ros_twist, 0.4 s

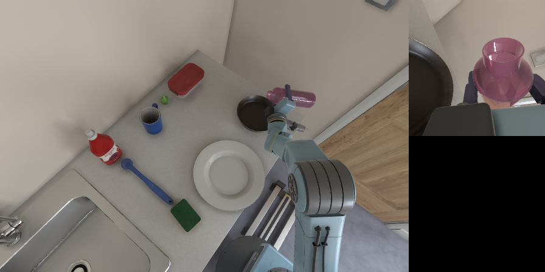R 472 -524 132, 51 -86 -8, -20 -21 96, 62. Camera 422 41 804, 22 -36 -91, -78 -62 5

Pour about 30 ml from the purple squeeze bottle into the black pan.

twist: {linear: {x: -0.007, y: -0.022, z: -0.019}, angular: {x: -0.13, y: 0.14, z: 0.00}}
gripper: {position: 0.053}
